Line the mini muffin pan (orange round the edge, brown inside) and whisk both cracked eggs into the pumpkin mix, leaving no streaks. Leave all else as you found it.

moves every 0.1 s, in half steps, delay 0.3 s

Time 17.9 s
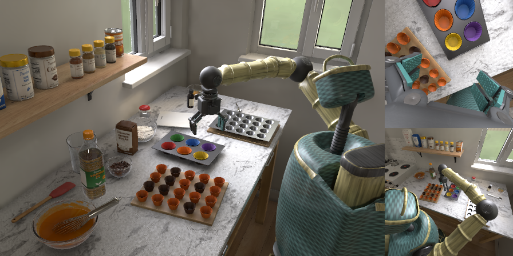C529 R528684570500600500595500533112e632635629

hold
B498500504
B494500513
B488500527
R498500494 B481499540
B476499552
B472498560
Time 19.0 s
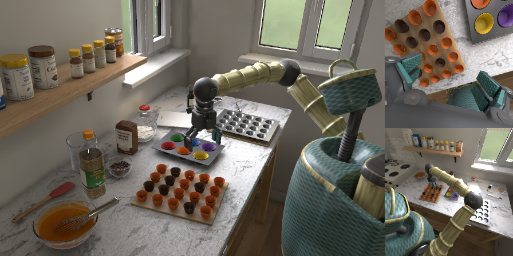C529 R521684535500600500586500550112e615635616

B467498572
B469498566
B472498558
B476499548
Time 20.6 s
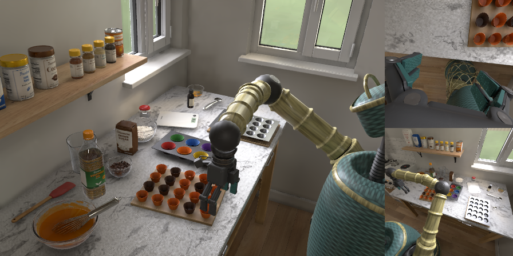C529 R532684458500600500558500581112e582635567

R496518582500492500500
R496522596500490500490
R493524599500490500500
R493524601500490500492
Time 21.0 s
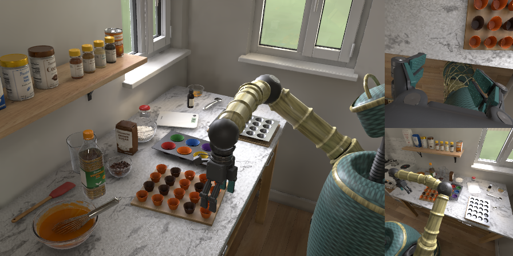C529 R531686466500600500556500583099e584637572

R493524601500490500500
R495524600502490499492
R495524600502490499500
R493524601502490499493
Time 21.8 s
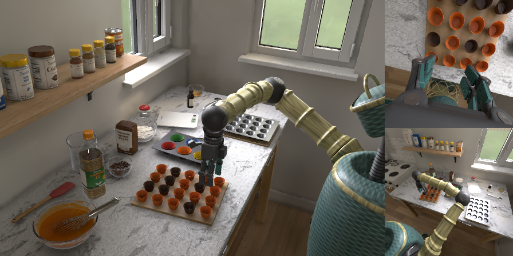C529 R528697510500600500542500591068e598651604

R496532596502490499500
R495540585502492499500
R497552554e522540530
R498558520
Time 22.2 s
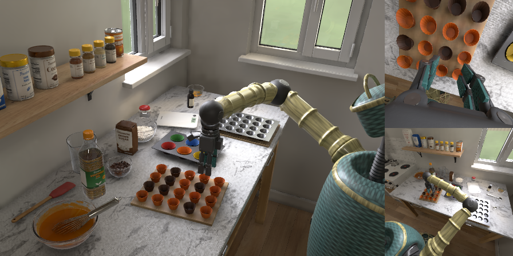C529 R527703532500600500535500594052e608658617

R498542501
R499518498
R501506497
hold
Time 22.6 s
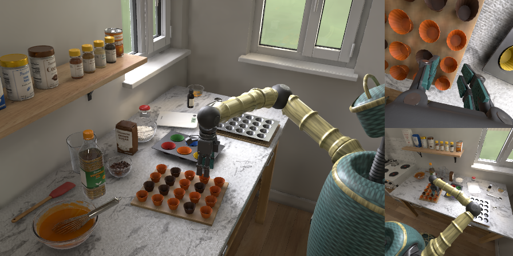C529 R526714542501600500532500595052e613667624

hold
hold
hold
hold
R500512500498498501500
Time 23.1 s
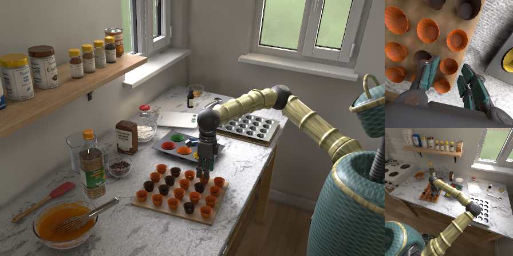C529 R526715541500600500533500595052e613668624

R502524499
R502524499
R500516500
R500512500
R500510500500500500485
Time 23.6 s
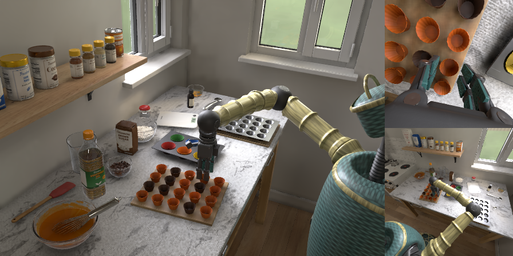C529 R527718541500600499532501595052e613669625

hold
hold
hold
R500502500500500500496
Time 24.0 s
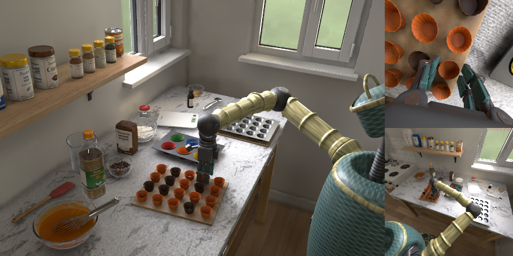C529 R527721542500600499532501595052e613671625

hold
R500496500
R500476500
R503452503
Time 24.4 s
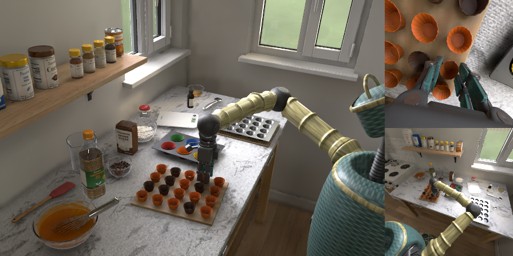C529 R527721541500600499532501595038e613671625

R520440526501504502500
R542442556500506500500e559482531
R562464584500508500500e584500549
R573488599500510500500e603512556
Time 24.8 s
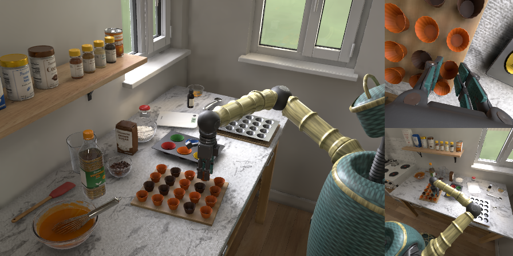C529 R527718542500600499532501595037e614668625

R577500604500510500500e613516554
R578500606499510498500e615520549
R578500606501510497500e614522542
R578500606501510497500
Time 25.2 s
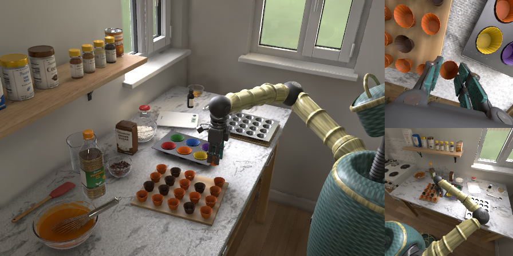C529 R539708558499600500537501593037e631667634

R578500606502510499500
R578500606502512499500
R577500604501512497500e612526517
R576500605499510498500e610528512
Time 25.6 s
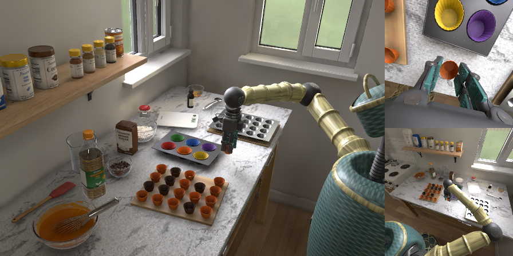C529 R555708582499600499544501590037e657671644

R576500606500510500500e607530506
R578500606502510499500
R577500604502510499500
R576500605501510497500
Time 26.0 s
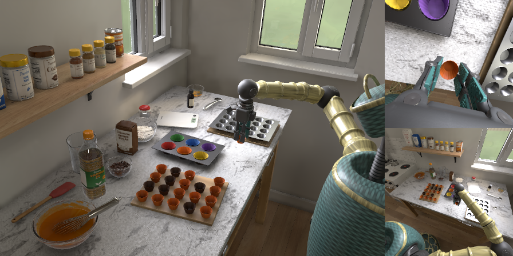C529 R572708605499600499551501586037e682677648

R576500605501512497500
R576500605502512499500
R578498606502510499500e574524485
R577498604502510499500e564526486
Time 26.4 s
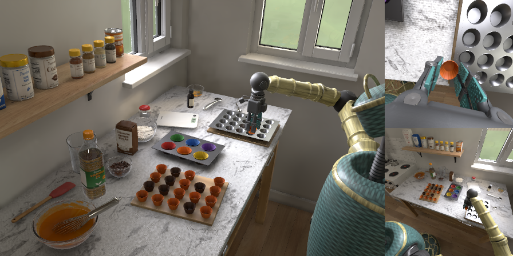C529 R589708628499600499558501582037e704682648

R576500605502510499500e561524485
R571500600502510499500
R559504581502508499500
R543508560502506499500
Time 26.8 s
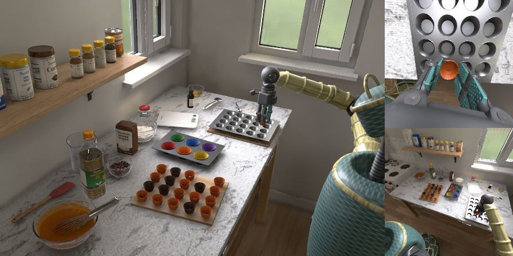C529 R604708649499600499563501577037e721687645

R521508533
R506508508
hold
R497502497
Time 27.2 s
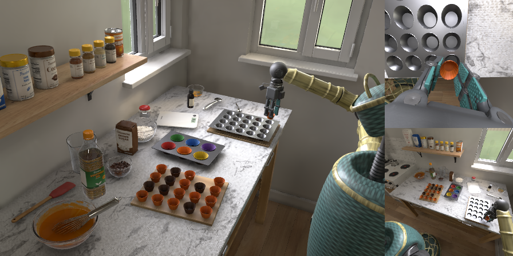C529 R619709670499600499569501573037e730690642

hold
hold
hold
hold
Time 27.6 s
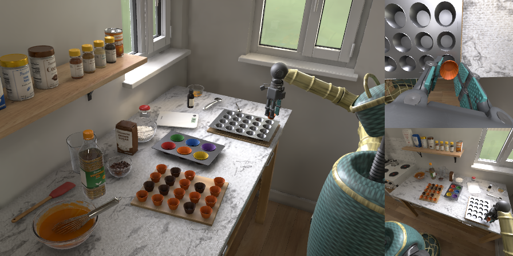C529 R620711671499600500569501572037e731690642

hold
R499498498
R498498496
hold
R499498498
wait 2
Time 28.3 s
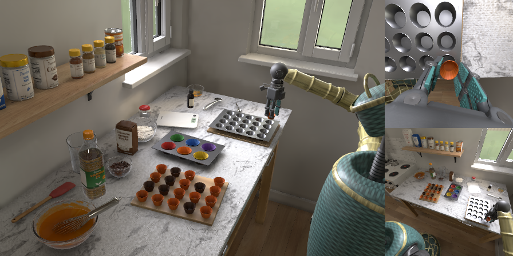C529 R620711671499600500569501572037e731690642

R496502495
R494508492
R494526492
R497538497
R500532500
R499516498500500500515
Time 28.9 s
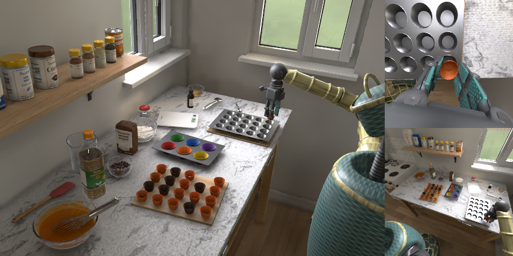C529 R619711670499600500569501572037e731690642

hold
hold
hold
R499496498
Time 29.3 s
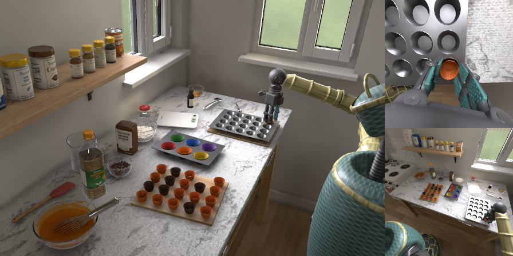C529 R619718670500600500569500572040e732692641

R492476491500498500500
R477458477500496500500
R445468448500492500500
R418488422500490500500e439486520
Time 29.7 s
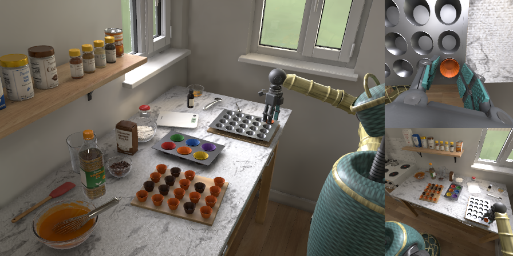C529 R619718670500600500569500572052e732692641

R404496409502490499500e424484522
R402498405500492500500e417482520
R403498407500492500500
R404502409498490501500
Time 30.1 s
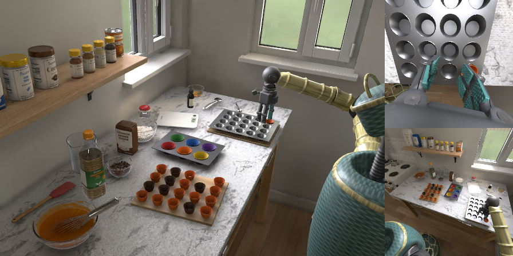C529 R605712657500600500564500576052e723688644

R403500407498490501500
R403498407500490500500e399478509
R403498407500490500500e393482505
R401500408498492501500e391482499
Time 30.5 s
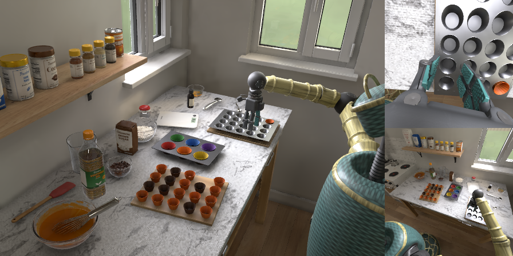C529 R585713637500600500559500581052e704683648

R401500408499492503500e388484494
R403498407501490502500e386484488
R403500407500490500500
R403500407498490501500
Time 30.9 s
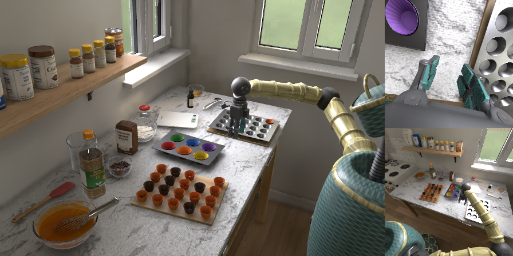C529 R566712619501600500554500584052e680679649

R404500409499490503500
R404498409501492502500e384490463
R403498407500492500500
R401500408498490501500
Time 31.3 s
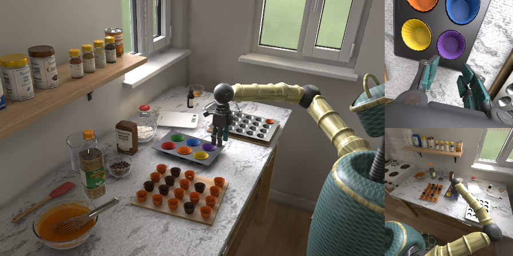C529 R542712596501600500547500588052e654674644

R404498409499490503500
R406500408501490502500
R404500409501490502500e395494432
R408502413501492502500e401502432
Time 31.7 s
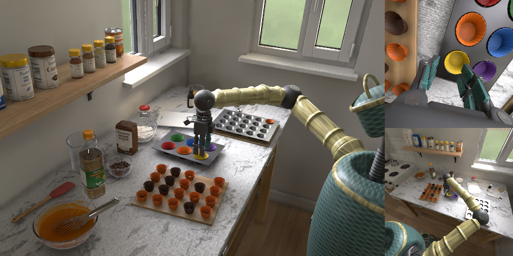C529 R521712575501600500541500591052e629671634

R427510431501494502500
R449518452499494503500
R473518479
R492512497
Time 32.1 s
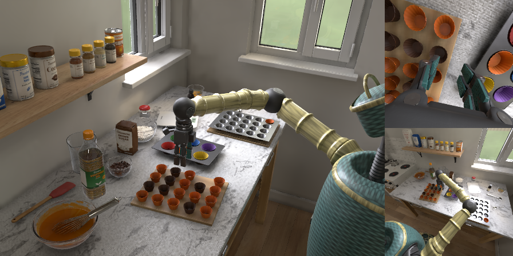C529 R502713556501600500534499594052e605670619

R501506502
hold
hold
hold
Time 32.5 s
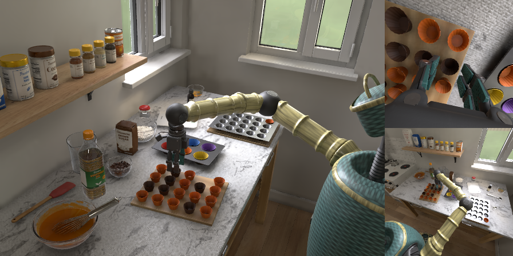C529 R496716551500600500533500595052e598671614

hold
R500500500
R501500502
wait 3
R503510501
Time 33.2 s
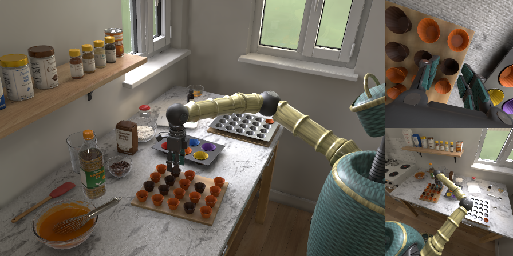C529 R497716551500600500533500595052e599671614

R503520503502500499500
R501520502
R500514500
R500510500
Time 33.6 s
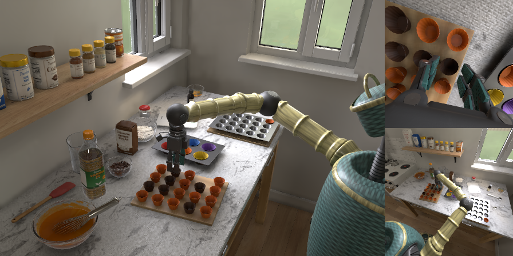C529 R497717552500600500533500595052e599672615

R500508500500500500485
R499506498
hold
hold
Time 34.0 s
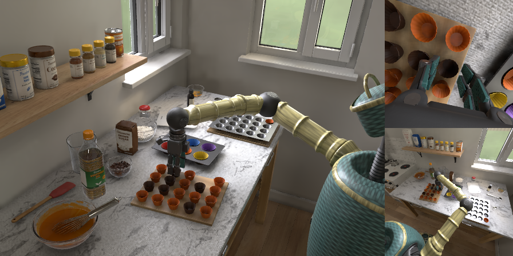C529 R497721552500600501533499595052e599673615

R500498500500500500496
R500478500
R503454503
R523440523500502500500
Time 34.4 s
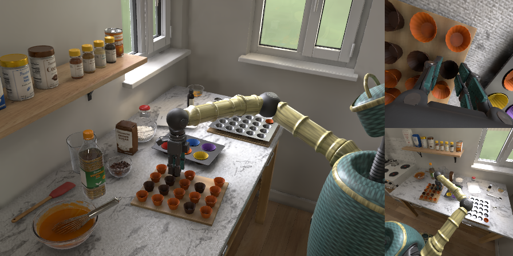C529 R497721552500600501532499595039e599673615

R547444547500504500500
R568466573498506501500
R581490587500508500500e589508566
R587500591499508498500e596514565
